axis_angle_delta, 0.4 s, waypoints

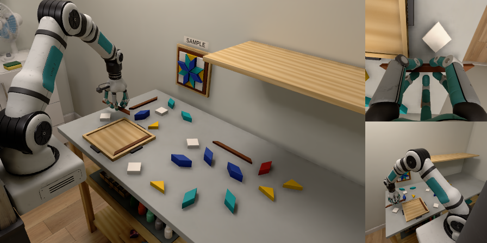R 569 302 60, 0 0 -100, 75 66 0, 31, tips 0 -26 146, 24 -8 146, 13 21 146, -12 17 145, -24 -6 146. Base. Camera -114 -735 722, 64 56 -52, 68 -73 4

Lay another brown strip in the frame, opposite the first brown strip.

position: -3.1 -2.1 0.1; rotation: 0.00 0.00 -1.00 25.3; gripper: 1.6; thumb: 0.0 0.4 -0.1; index: -0.3 0.4 -0.2; middle: 0.1 -0.5 -0.1; ring: 0.0 0.0 0.0; little: 0.4 -0.3 -0.1
